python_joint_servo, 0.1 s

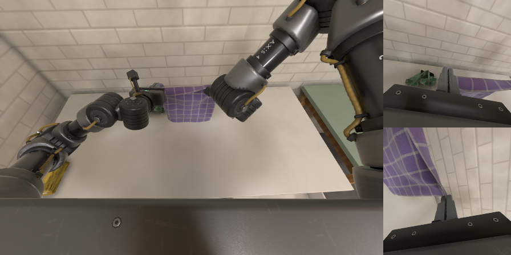R joints 114 -1 -136 128 -84 -63 141, 579 -121 1139, 91 11 -41, 41 2 91, 2. L joints 46 32 -53 133 -37 -89 97, 566 141 1138, 93 -9 -34, -8 -100 3, 1. Torso joints 845. Base. Head 0 57. Camera 120 0 1527, 54 0 -84, 0 -100 0
right.servo_j([1.982, -0.018, -2.369, 2.242, -1.463, -1.107, 2.462])
right.gripper.move(0.002)
left.servo_j([0.804, 0.554, -0.931, 2.313, -0.650, -1.554, 1.691])
left.gripper.move(0.001)
torso.move(0.845)
base.move(0.000, 0.000, 0.000)
head.move(0.002, 0.999)

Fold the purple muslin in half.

right.servo_j([1.982, -0.019, -2.370, 2.242, -1.464, -1.108, 2.463])
right.gripper.move(0.000)
left.servo_j([0.804, 0.554, -0.931, 2.313, -0.650, -1.555, 1.691])
left.gripper.move(0.000)
